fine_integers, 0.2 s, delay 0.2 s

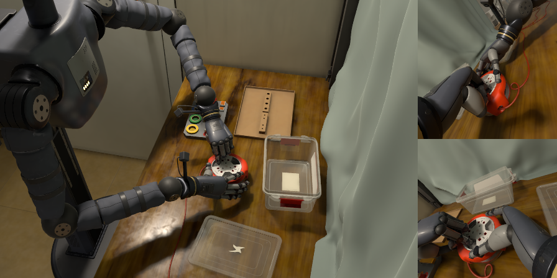R 490 20 50, 15 86 -49, 98 -19 -2, 96, tips 26 -9 124, 28 102 125, 4 129 120, -15 129 112, -35 117 91. L 463 70 52, 18 -31 -93, -46 81 -36, 0, tips 21 -44 80, 17 -51 126, 6 -44 75, -10 -40 66, -22 -38 60. Base. Camera 646 -853 1123, -16 68 -72, 98 19 -4
48972,2022,5022,-17512,-14311,-10001,9600,2574,-947,12389,2793,10236,12542,382,12861,11954,-1485,12884,11197,-3456,11747,9119,46309,6989,5231,-7636,28935,-5437,0,2129,-4403,8021,1709,-5113,12559,613,-4350,7462,-994,-4019,6646,-2225,-3840,6012,0,0,0

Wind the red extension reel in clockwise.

48865,2018,3510,-17733,-14303,-9612,9589,1546,-792,12468,2108,10261,12559,388,12881,11944,-1492,12880,11202,-3450,11751,9113,52226,7025,5060,-7668,28989,-5412,0,2138,-4465,8029,1718,-4708,12425,611,-4323,7442,-1002,-4015,6680,-2221,-3842,6004,-1,0,0
